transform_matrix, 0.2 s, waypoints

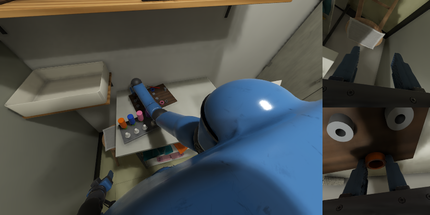R 770 -299 827, 49 -10 -87, 21 98 0, 34. L 326 163 796, 56 -12 -82, 1 99 -14, 58. Base. Head -38 52. Camera 89 -46 1512, 48 -38 -79, -62 -78 0
right matrix: -0.848 0.205 0.489 0.770 0.179 0.979 -0.100 -0.299 -0.499 0.003 -0.867 0.827; gripper: 0.034
left matrix: -0.828 0.010 0.560 0.326 -0.071 0.990 -0.122 0.163 -0.556 -0.140 -0.819 0.796; gripper: 0.058
base: 0.000 0.000 0.000
head: -0.669 0.913

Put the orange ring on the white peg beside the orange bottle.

right matrix: -0.849 0.201 0.489 0.769 0.176 0.980 -0.098 -0.298 -0.499 0.003 -0.867 0.842; gripper: 0.027
